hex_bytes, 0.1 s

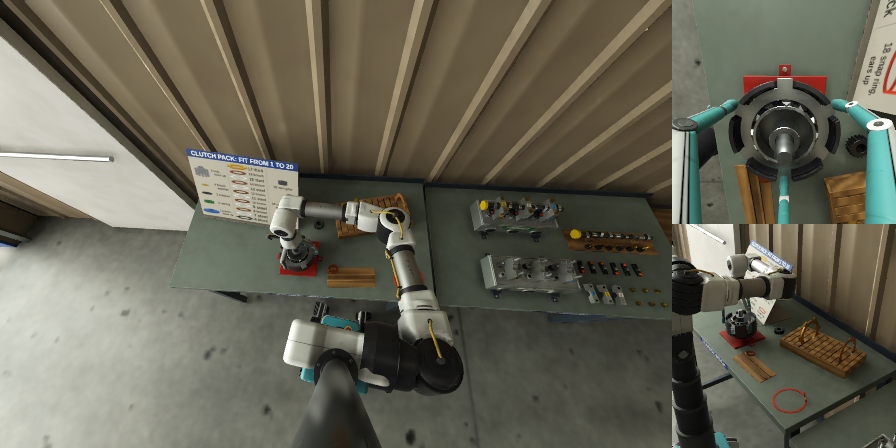R -171 1023 342, 1 100 -1, 55 0 84, 156, tips 0 -83 199, 73 43 199, -73 43 199. Base. Camera 1115, 0 91 42, 100 0 0

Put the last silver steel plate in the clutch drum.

8008008008008008001618007EE7FF80E8067FE7EA8047FF800800800
